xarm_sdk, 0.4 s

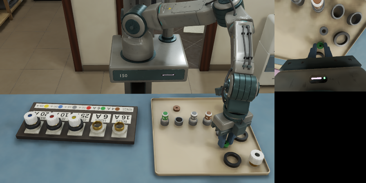R 578 274 25, 1 0 -100, -37 93 -1, 24. Base. Camera 1145 -11 710, -77 0 -64, 1 100 -1
arm.set_servo_cartesian([578.2, 273.9, 24.9, -179.6, 0.3, -158.5])
arm.set_gripper_position(185)
base.move(0.0, 0.0, 0.0)

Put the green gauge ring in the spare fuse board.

arm.set_servo_cartesian([575.3, 254.7, 103.0, -179.8, 0.4, -154.5])
arm.set_gripper_position(1)
